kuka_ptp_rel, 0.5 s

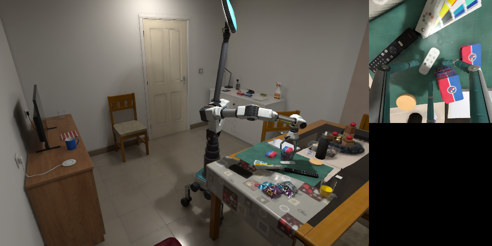R joints 114 2 -125 54 -56 74 92, 668 74 859, 0 0 -100, -64 77 0, 76, tips 0 -45 200, 39 22 199, -38 22 200. Torso joints 254. Base. Camera 1003 -1547 1718, -61 70 -37, 75 66 -1

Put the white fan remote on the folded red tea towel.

PTP_REL {A1 -4.35, A2 -0.83, A3 -1.04, A4 -1.49, A5 -1.63, A6 -3.05, A7 -0.52}
GRIP(76.1)
